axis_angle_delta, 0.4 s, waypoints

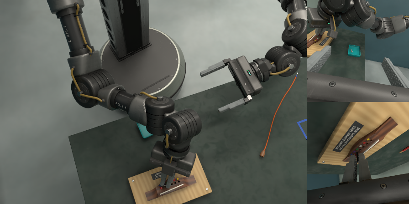R 708 -295 54, 40 -42 -82, 78 62 7, 6. L 568 -52 133, -17 -96 -21, -98 18 0, 110. Camera 745 -363 868, -30 19 -94, 52 86 0

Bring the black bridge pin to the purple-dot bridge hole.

right position: 0.0 0.0 -0.3; gripper: 0.0
left position: 0.0 0.0 0.0
